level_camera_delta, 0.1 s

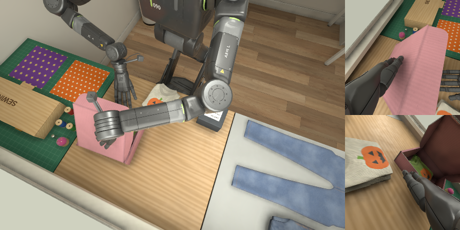R -236 736 423, 0 100 6, 3 6 -100, 29, tips 55 104 74, 27 143 96, 4 154 102, -24 149 91, -40 123 85. L -227 600 195, 21 85 49, 83 -42 37, 28, tips 56 -102 77, 26 -141 100, 6 -150 106, -18 -145 98, -40 -123 85. Base. Camera 779, -1 93 37, 100 1 0

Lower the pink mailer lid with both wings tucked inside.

R472491513499492501500t500500500i500500500m500500499r502499501 L500496479502502510501t500499498i501498498m498496497r500500500l500500500 B500500500
